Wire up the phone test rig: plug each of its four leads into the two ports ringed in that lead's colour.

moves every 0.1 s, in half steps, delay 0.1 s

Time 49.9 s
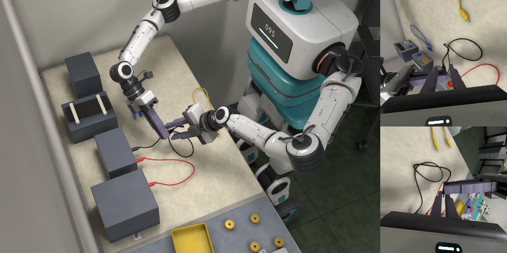C555 R483814461553571453553429453011e481754558 L486813467432569527553571454031e576735397

hold
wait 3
R500500500500500500519
hold
hold
hold
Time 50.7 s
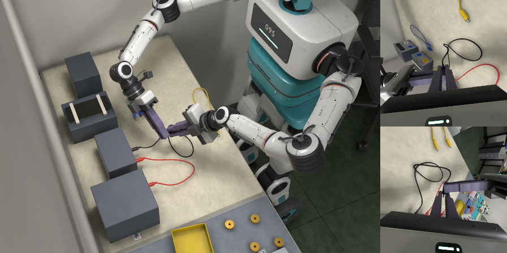C555 R483813461553571453553429453013e481754558 L486813467432569527554571454010e576735397

hold
hold
R496488505
R485468513
R472446523 L503498485496502498500
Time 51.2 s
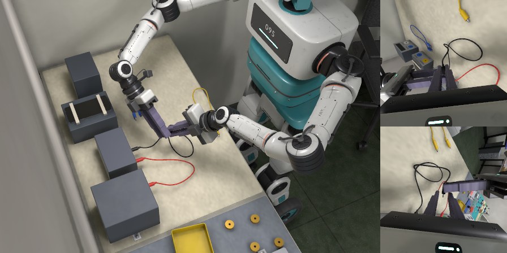C555 R482812462553571453553429453030e481754558 L486813467432569527553571454010e576735397

R464430530 L505498460487506494500e507458496
R466432529 L507498433479510487500e505436501
R475448521 L510498409471512482500e512432500
R486472512 L511498396467516480500e516444500
R495488503 L512498393467518480500e520468495
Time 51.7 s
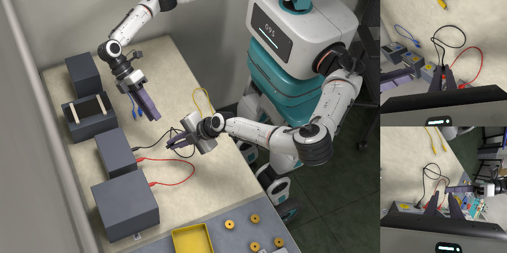C555 R474796468553571453553429453030e479746563 L488813450442579519555556438010e578724397

R498498501 L515500394469518479500e520498491
L515502394468518477500e510502494
L515512394470518476500e495496503
L512524398470520476500e484496509
L509542404470520476500
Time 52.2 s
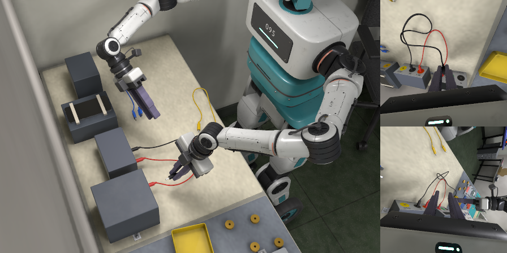C555 R474795469553571453553429453030e479745563 L491814421462592503551523417010e581720395

L504558415471518478500
L493556437479514484500e464538514
L482542464489508493500e471546510
L476526482
L475512489497500499500
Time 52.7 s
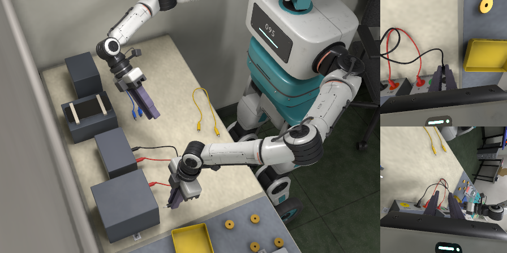C555 R474795468553571453553429453030e479745563 L489827403476596489542500409010e572729399

L483502494
hold
L499498498
hold
hold
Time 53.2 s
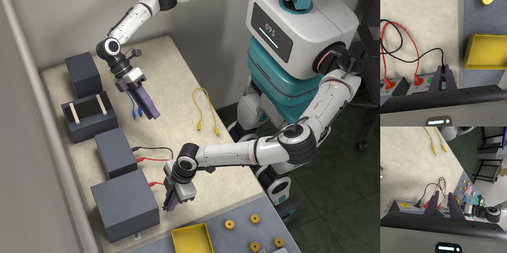C555 R474795469553571453553429453030e479745563 L487828403476596489542500409010e570730401

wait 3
L495500499
L490500494
L488500495
L488500495
L483500491
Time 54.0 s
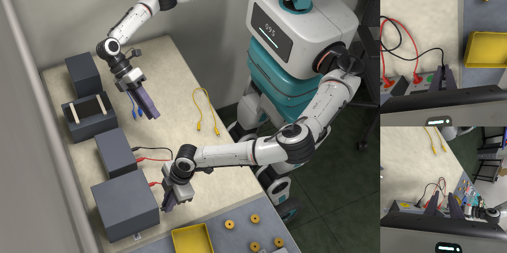C555 R474795468553571453553429453030e479745563 L485827402476597489542500409010e569731401

L475500489
L468498484
L461498481
R496504498 L465500483
L481498490499500505500
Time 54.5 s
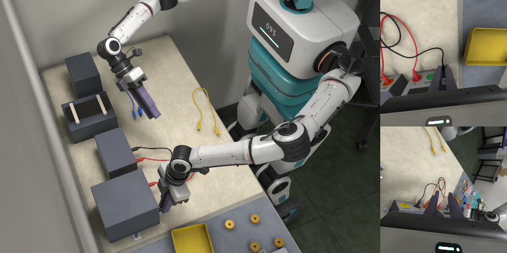C555 R474795469553571453553429454030e479745563 L482827400478597490542500409011e566732404

hold
hold
L493500495499500503500
L503502501
L505502501500500500500
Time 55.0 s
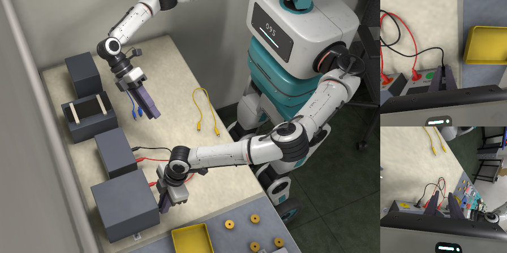C555 R474795469553571453553429454030e479745563 L482827400478597490542500409010e566733404

hold
hold
R494514517498490513500 L504502502500500500515
R484530537494478526500
R477542552493468536500
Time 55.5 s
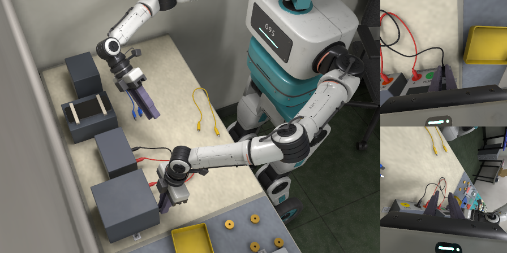C555 R474797470552572455557431456030e479745564 L482827400477597490542500409010e567732403

R473550562493462543500
R470554568493460548500e500496556 L502500499
R468556569493458548500e502494559
R469554566497456546500
R469554566500456544500 L501496502
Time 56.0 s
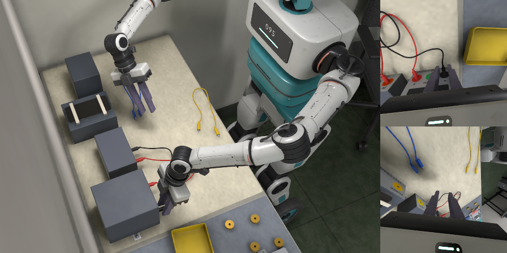C555 R466810487533587464591460486030e479745577 L483827401478597490542500409025e567732403

R471552565504456542500 L509478504
R472550563504456539500 L517454506
R477538548504466530500 L525432511e526452485
R484526532502478520500 L528422512e533446485
R493514516502488511500 L522436510e524460490
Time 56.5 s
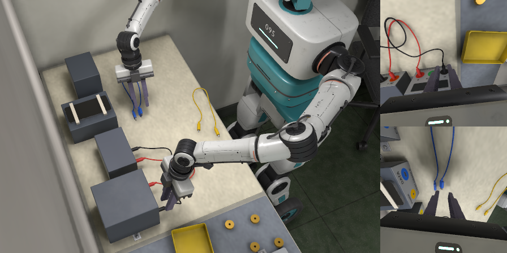C555 R458823503511596475597496524030e481746588 L486818402478597490542500409025e571726400

L517458509
L507480505
hold
L500500500
hold
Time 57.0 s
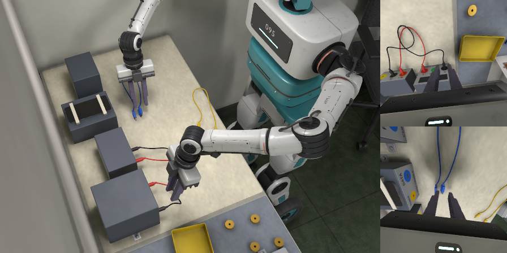C555 R458825505508597476596500529030e481746590 L490808404478597490542500409025e576719399

hold
R504518495
R508536491500502500500
R507540492
R504532495
R510520501
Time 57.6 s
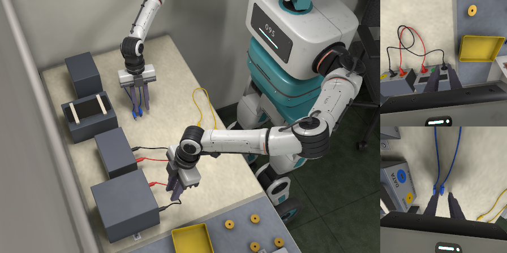C555 R459831504507597476596500528030e481749588 L490808404478597490542500409025e576719399

R512510505
R508504507
R501502506
R488500507
R479498508
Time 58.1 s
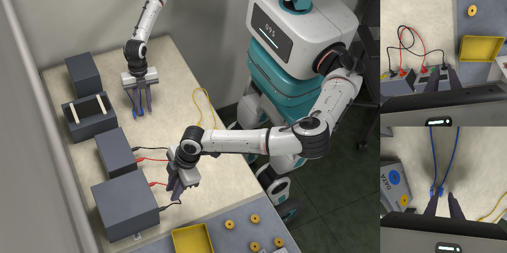C555 R460834504507597475596500528030e482750589 L490808404478597490542500409025e576720399

R486498504
R496498500
Re498490501
hold
hold
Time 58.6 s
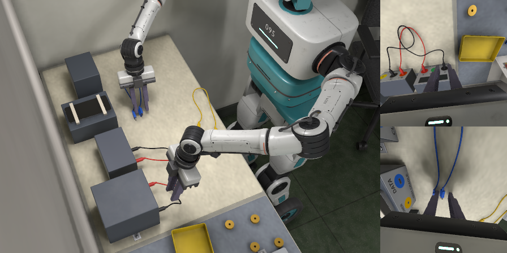C555 R458834505507597476596500528030e482749588 L490808404478597490542500409025e576720399

hold
R500508500
R500516500500500500470
R500512500
hold
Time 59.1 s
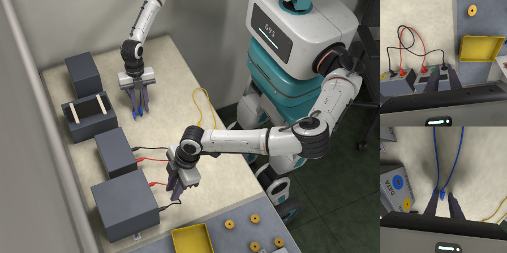C555 R458836505507597476596500528030e482749588 L490808404478597490542500409025e576720399

hold
R500500500
hold
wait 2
R513480490500502500500
R530462476500504500500
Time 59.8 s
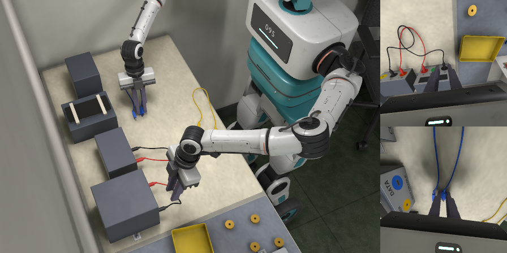C555 R459834505507597475596500528015e482749588 L490808404478597490542500409025e576720399

R554468457500512500500
R574488443500520500500
R581498437500524500500
R578502439499524498500
R561510453499518498500e496506461
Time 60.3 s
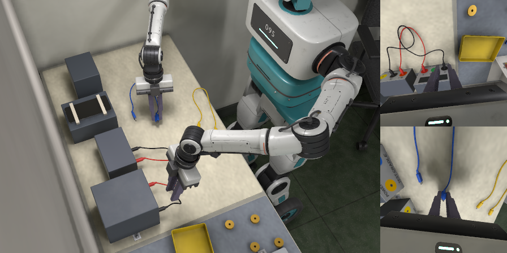C555 R477830490502597475599500511015e480749581 L490808404478597490542500409025e576720399

R542518469499512498500
R524524481
R515526489
R504516495
R501504497501502502515
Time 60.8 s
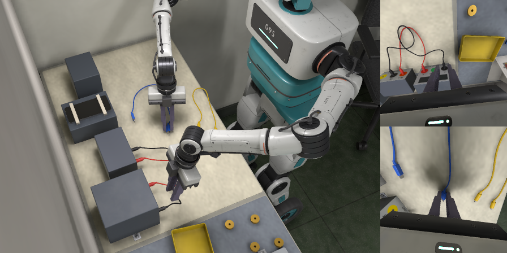C555 R484835485502597474600499505015e480752575 L490808404478597490542500409025e576720399

R500500500
R500500500500500500500
hold
hold
hold
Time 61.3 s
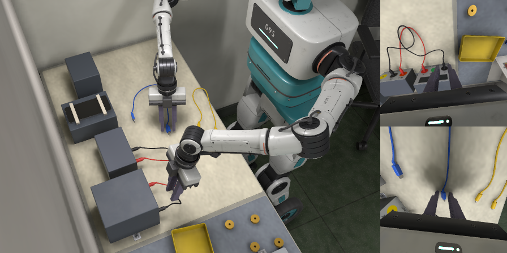C555 R484836485501597474600500505030e480752575 L490808404478597490542500409025e576720399

hold
hold
R501480502 L498506524503488498504
R501458506500500504500 L496510553508474498500
R504440523503502512500 L495514579510460497500
R508436542504502519500 L496518593511452496500
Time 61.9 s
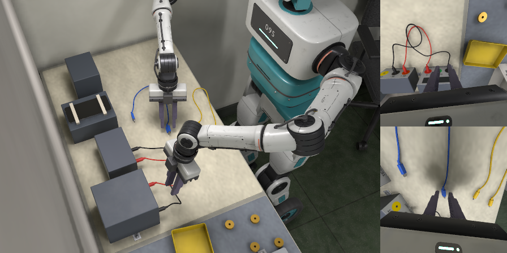C555 R484830486499597475600503504030e480750576 L489809411480598491554503416025e573720400

R511440558504502523500 L494520601511450496500
R513450571506504527500 L492518602512448497500e451496542
R513456574506504527500 L494518601511446496500
R511460567508504525500 L495520600511446496500
R509470551507502519500 L494520601511448496500
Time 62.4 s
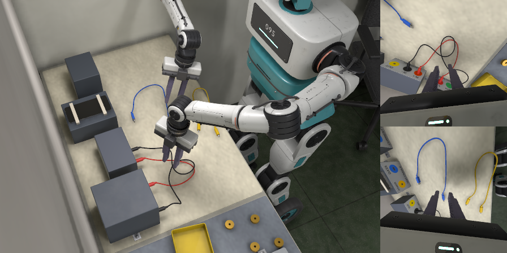C555 R487815503475595479597526502030e480741587 L488815439488599493587507452029e559719411

R506480531504502511500 L493520599510448494500
R505492516503502505500 L494520601508446493500
L494522601508446493500
L492524597507448496500e462516566
Re500494500 L494526589507452496500e469518562
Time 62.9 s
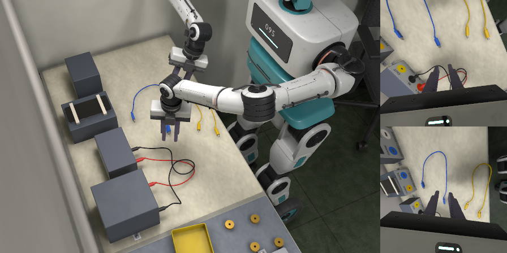C555 R489811509467593482594534501030e481739590 L486821469497600498600503505029e545725431

L496522569504462495500
R500500500 L497518546502476496500
L499510522502488499500
hold
L500500500
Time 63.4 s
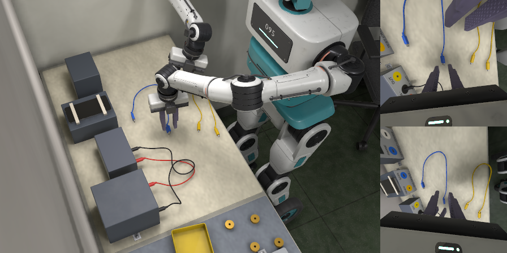C555 R489811510467593482594533501030e481739590 L485825480501600500597500526029e541728440

hold
hold
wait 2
L495518499
L492534498
L493540500500502500500
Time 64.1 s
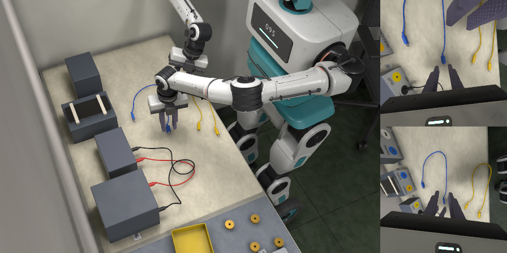C555 R489811510467593482594534501030e481739590 L485828480500600500597500526029e541729440

L495538499
L497532499
L498524501
L498512501
hold
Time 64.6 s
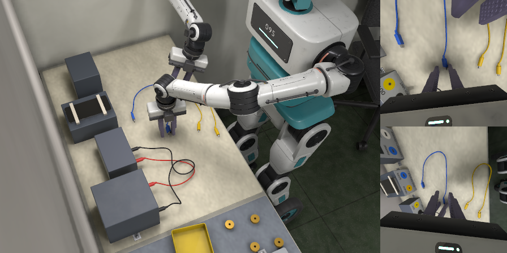C555 R489811510467593482594533501030e481739590 L483836480500600500597500525029e540736442

hold
L500500500500500500470
hold
hold
hold
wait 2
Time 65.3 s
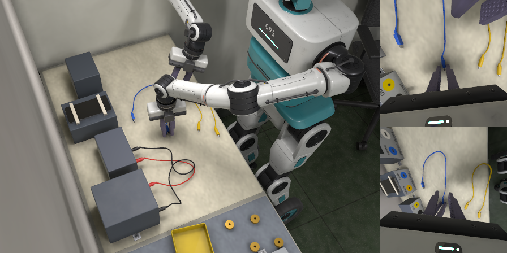C555 R489811510467593482594533501030e481739590 L483836480500600500597500525008e540737442

hold
hold
R487498494494504485506
R471496487489510469500
R459492482484514456500
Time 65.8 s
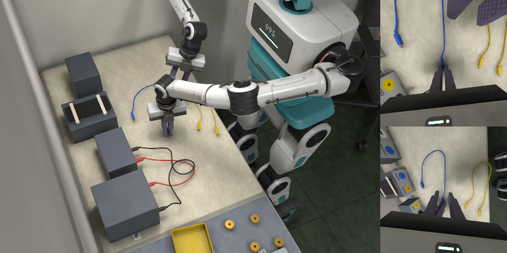C555 R487811509474595480596526498030e481739592 L484836480500600500597500525007e540737442

R452488477481518447500 L500496500501500502500
R448484482480520442500 L498476501500504504500
R448484491482518441500 L495454503503508510500
R448486507485518439500 L483444515506518522500
R450488517488518440500 L471446526508528537500
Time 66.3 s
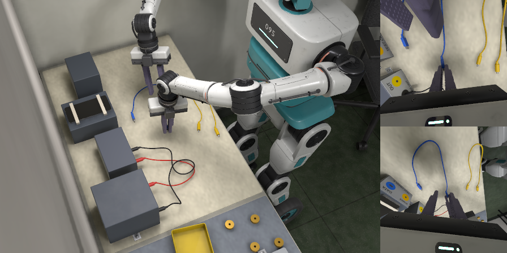C555 R473807505519592466595473482036e484740599 L482830481494600502598506521007e541732439

R452488521489518442500 L465456534509534543500
R457490518490516443500 L463466535507536544500
R479504503492510458500 L461470536506534545500
R501520490496506477500 L462472538502532547500
R507516492499504491500 L463472535499530547500
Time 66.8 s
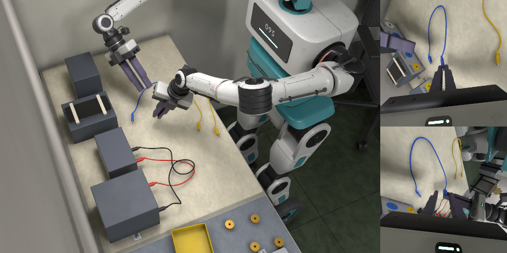C555 R464806508554570453568431476036e482748591 L472819490456589515589545491007e545722432

L467474535498528545500
L475478528499522535500
R500502500 L481484518500514523500
L490492506500506512500
L497496502500502504500
